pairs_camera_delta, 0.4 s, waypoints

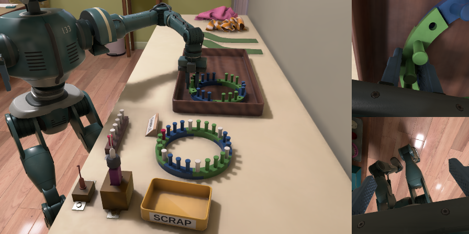R -501 -69 751, 0 86 51, -91 22 -35, 110. L 68 -129 1215, 1 86 52, 98 9 -18, 25. Base. Camera 554, 0 -86 -52

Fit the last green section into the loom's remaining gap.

L: position x=+1 y=+7 z=+4 rotation rx=+0.0 ry=-0.7 rz=+0.2 grip=-24 | base forward=+0 left=+0 turn_left=+0.0
